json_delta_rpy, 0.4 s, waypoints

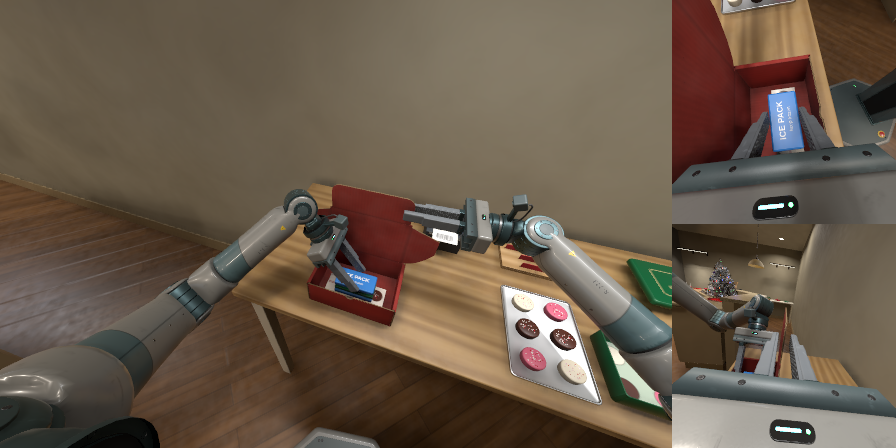R 603 -84 275, 18 98 -3, 98 -18 0, 21. L 533 23 80, -11 -56 -82, -98 18 1, 56. Base. Camera 137 13 666, 71 12 -70, 17 -99 0

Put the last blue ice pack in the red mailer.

{"right": {"position": {"x": 0.5, "y": 1.7, "z": 0.4}, "rotation": {"roll": 0.0, "pitch": 0.1, "yaw": 0.1}, "grip": 0.12}, "left": {"position": {"x": -0.9, "y": -0.5, "z": -10.4}, "rotation": {"roll": 0.1, "pitch": -0.1, "yaw": 0.0}, "grip": 0.52}, "base": {"forward": 0.0, "left": -0.1, "turn_left": 0.0}}
